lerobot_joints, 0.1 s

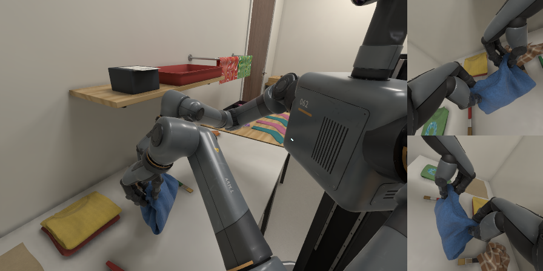R joints 28 46 -27 124 49 -81 31, 537 -116 964, -9 9 -99, 89 45 -4, 4, tips 20 38 123, 25 59 126, 6 58 126, -13 49 121. L joints 40 28 -43 117 30 -92 54, 537 -6 965, -9 -10 -99, -97 24 7, 4, tips 15 -31 124, 24 -51 125, 6 -52 126, -13 -48 121. Torso joints 645. Base. Camera 426 370 1317, -8 -90 -43, -100 7 2
{"right_j1.pos": 28.0, "right_j2.pos": 45.7, "right_j3.pos": -27.3, "right_j4.pos": 124.2, "right_j5.pos": 49.3, "right_j6.pos": -81.1, "right_j7.pos": 30.9, "right_grip.pos": 4, "right_thumb_x.pos": 19.7, "right_thumb_y.pos": 37.8, "right_thumb_z.pos": 123.2, "right_index_x.pos": 24.6, "right_index_y.pos": 59.3, "right_index_z.pos": 126.2, "right_middle_x.pos": 5.6, "right_middle_y.pos": 57.6, "right_middle_z.pos": 126.0, "right_ring_x.pos": -12.7, "right_ring_y.pos": 48.9, "right_ring_z.pos": 121.0, "left_j1.pos": 40.1, "left_j2.pos": 28.2, "left_j3.pos": -43.2, "left_j4.pos": 117.0, "left_j5.pos": 30.4, "left_j6.pos": -91.6, "left_j7.pos": 54.0, "left_grip.pos": 4, "left_thumb_x.pos": 14.6, "left_thumb_y.pos": -30.6, "left_thumb_z.pos": 123.9, "left_index_x.pos": 23.8, "left_index_y.pos": -50.7, "left_index_z.pos": 125.0, "left_middle_x.pos": 5.6, "left_middle_y.pos": -51.8, "left_middle_z.pos": 125.7, "left_ring_x.pos": -12.6, "left_ring_y.pos": -47.9, "left_ring_z.pos": 120.9, "t1.pos": 644.8, "forward.pos": 0.0, "left.pos": 0.0, "turn_left.pos": 0.0}

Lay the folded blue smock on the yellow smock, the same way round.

{"right_j1.pos": 28.5, "right_j2.pos": 45.3, "right_j3.pos": -27.8, "right_j4.pos": 124.1, "right_j5.pos": 49.2, "right_j6.pos": -81.3, "right_j7.pos": 30.9, "right_grip.pos": 0, "right_thumb_x.pos": 18.9, "right_thumb_y.pos": 56.4, "right_thumb_z.pos": 116.0, "right_index_x.pos": 23.6, "right_index_y.pos": 42.5, "right_index_z.pos": 120.1, "right_middle_x.pos": 5.6, "right_middle_y.pos": 48.7, "right_middle_z.pos": 121.9, "right_ring_x.pos": -12.8, "right_ring_y.pos": 48.7, "right_ring_z.pos": 120.9, "left_j1.pos": 39.5, "left_j2.pos": 28.7, "left_j3.pos": -42.9, "left_j4.pos": 117.9, "left_j5.pos": 30.3, "left_j6.pos": -92.0, "left_j7.pos": 54.3, "left_grip.pos": 0, "left_thumb_x.pos": 19.2, "left_thumb_y.pos": -54.6, "left_thumb_z.pos": 115.7, "left_index_x.pos": 22.8, "left_index_y.pos": -36.5, "left_index_z.pos": 118.9, "left_middle_x.pos": 5.6, "left_middle_y.pos": -42.7, "left_middle_z.pos": 121.3, "left_ring_x.pos": -13.1, "left_ring_y.pos": -48.0, "left_ring_z.pos": 120.8, "t1.pos": 644.8, "forward.pos": 2.1, "left.pos": 0.0, "turn_left.pos": -1.0}
